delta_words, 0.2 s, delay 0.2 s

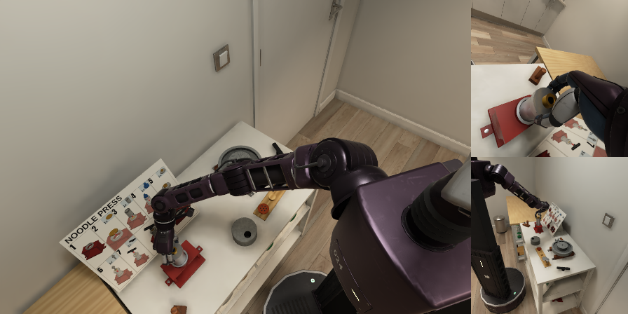R -271 930 303, 0 100 0, -15 0 -99, 51, tips 13 7 104, 20 71 105, 5 71 105, -8 33 50, -17 33 45. Base. Camera 1097, -5 80 59, 100 7 0

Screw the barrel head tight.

R right 0 cw 28 close 15t501520497i499491499m500489498r499501498l500501498 B500500500
